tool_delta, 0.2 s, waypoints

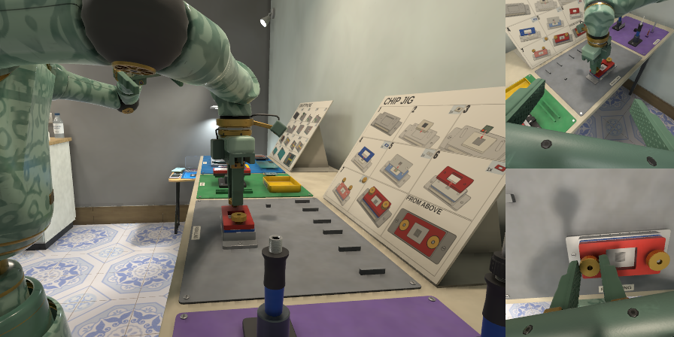R -31 166 585, 1 100 0, 28 0 -96, 25. L -230 -60 771, 68 50 -54, -69 21 -69, 110. Camera 220, 0 18 98, 100 -2 0

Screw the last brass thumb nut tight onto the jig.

R499501500500499609494 L500500500500500500500
